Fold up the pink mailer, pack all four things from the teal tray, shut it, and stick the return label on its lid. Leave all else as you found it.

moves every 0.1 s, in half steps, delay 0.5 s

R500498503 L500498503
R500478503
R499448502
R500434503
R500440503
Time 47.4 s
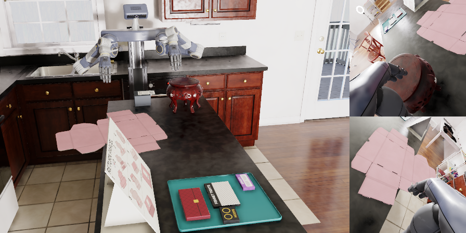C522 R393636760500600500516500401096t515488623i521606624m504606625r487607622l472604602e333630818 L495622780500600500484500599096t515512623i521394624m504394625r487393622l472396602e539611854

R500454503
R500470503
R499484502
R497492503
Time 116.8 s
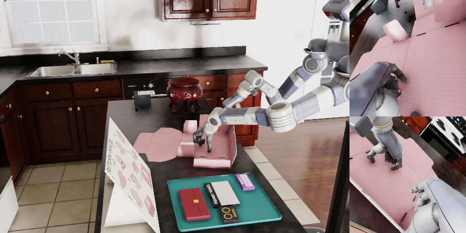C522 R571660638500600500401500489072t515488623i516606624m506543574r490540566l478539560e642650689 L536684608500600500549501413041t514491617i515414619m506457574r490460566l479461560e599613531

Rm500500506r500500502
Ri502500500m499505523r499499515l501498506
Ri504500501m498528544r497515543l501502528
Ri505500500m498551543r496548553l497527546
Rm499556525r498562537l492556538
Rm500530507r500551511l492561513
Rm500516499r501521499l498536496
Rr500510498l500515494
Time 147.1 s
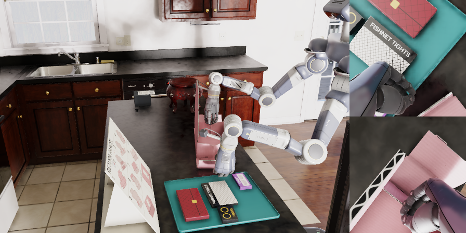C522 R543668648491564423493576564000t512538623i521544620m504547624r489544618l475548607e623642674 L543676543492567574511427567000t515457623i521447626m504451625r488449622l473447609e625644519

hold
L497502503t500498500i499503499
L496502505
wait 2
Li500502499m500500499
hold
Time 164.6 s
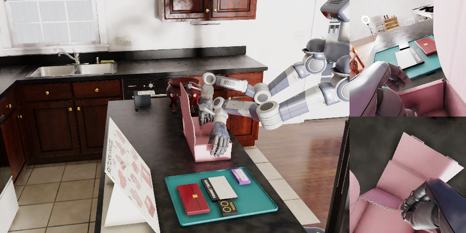C522 R536668649492563423493577564000t514543624i521553625m504551626r487550621l473553609e618636673 L541670579463590477479516597039t515477623i521424625m504421625r487422622l473420609e598620554

hold
L505500497
Ri500498500 L507500495e498492496
hold
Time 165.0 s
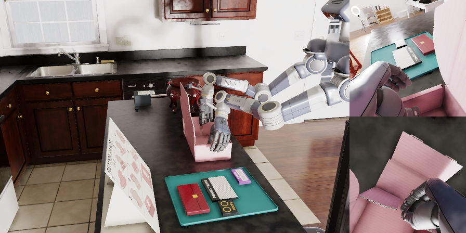C522 R536669649492563423493577564000t514543624i521553625m504551626r487550621l473553609e618636673 L540667580462591482481511598045t515483625i521423626m504423626r487422622l473420609e598620553

L503498497
hold
hold
hold
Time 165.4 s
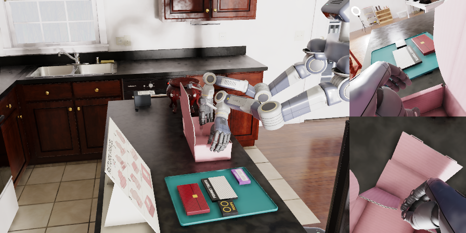C522 R536668649492563423493577564000t514544624i521553625m504551626r487550621l473553609e618636673 L541668579462591482481511598046t515484625i521423626m504423626r487422622l473420609e597619552

B500499501
R506498499 B501498502
R507498501 L504498501500502500500 B501497503
R509500502500502500500 B502495505
R512500502500504500500 L503500500500502500500 B502493507
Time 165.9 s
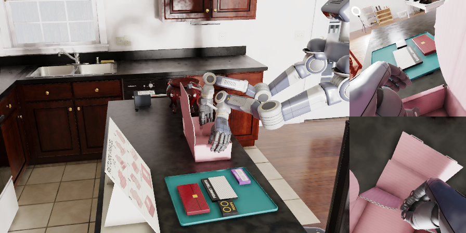C522 R536668649492563423493577564000t514544624i521553625m504551626r487550621l473553609e618636673 L541667579462591482481511598046t515484625i521423626m504423626r487422622l473420609e597619552

R512498502500504500500 L504500501500504500500 B503492509
R513498503500504500500 L504500501500504500500 B503491510
R516500503500504500500 L503500500500504500500 B504489511
R517500501500504500500 L504500501500506500500 B504488512
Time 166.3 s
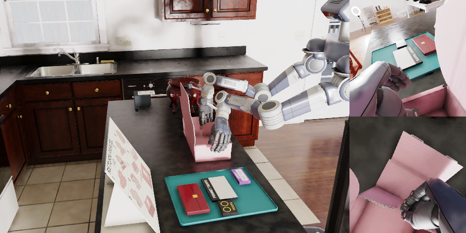C522 R536669649492564423493577564000t514544624i521553625m504551626r487550621l473553609e618637674 L541667579462591482481511598046t515484625i521423626m504423626r487422622l473420609e597619552

R517498501500506500500 L505498504500506500500 B504487513
R519498503500506500500 L503498503500506500500 B505487514
R519498503500506500500 L504498501502506501500 B505486514
R519500503500506500500 L504500501502506501500 B505485515
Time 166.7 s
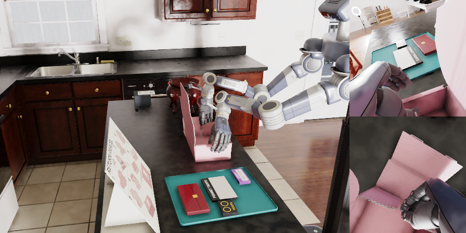C522 R536669649492564423493576564000t514544624i521553625m504551626r487550621l473553609e617640676 L541667579462591482481511597046t515484625i521423626m504423626r487422622l473420609e598619552

R519500503500506500500 L506500499500506500500 B505485516
R522500502500506500500 L506498502500506500500 B506485516
R522498502500506500500 L504500501500506500500 B505485515
R520498504500506500500 L504500501500506500500 B505485515
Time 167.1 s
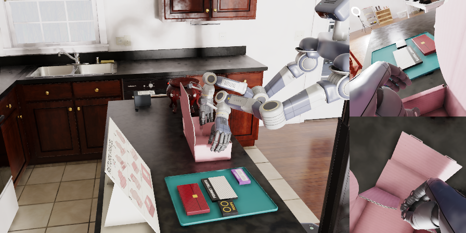C522 R536668649492564423493576564000t514544624i521553625m504551626r487550621l473553609e616643679 L541667579462591483481511598046t515484624i521423626m504423626r487422622l473420609e599620553

R519498503500506500500 L504498501500506500500 B505485515
R520500501500506500500 L504498501499506502500 B505486515
R519500503500504500500e512508507 L504500501500506500500 B505487514
R517498501500504500500 L506500499500506500500 B505487513
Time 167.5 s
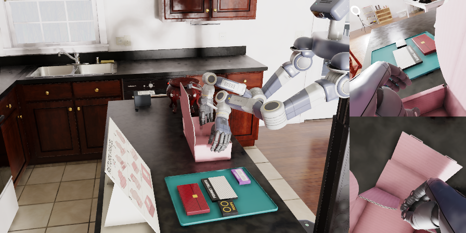C522 R536669649492564423493576564000t514544624i521553625m504551626r487550621l473553609e614646683 L541667579462591483481511598046t515484624i521423626m504423626r487422622l473420609e601620554

R516498500500504500500 L503498500500504500500 B504488512
R514500502500504500500 L502498501500504500500 B503489511
R513498503500504500500 L504498501500504500500 B503491510
R513498500500504500500 B503492509
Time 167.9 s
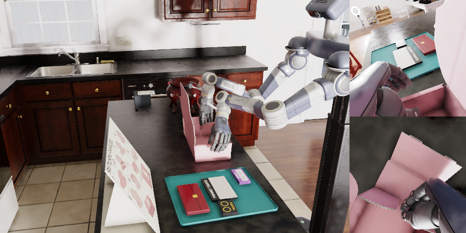C522 R536669650492564423493576564000t514544624i521553625m504551626r487550621l473553609e612649686 L541667580462591482481511598046t515484625i521423626m504423626r487422622l473420609e602620555

R511498499 L504500498500502500500 B503493507
R508500499500502500500 B502495506
L502498501500502500500 B501496504
R506498499 L503498500
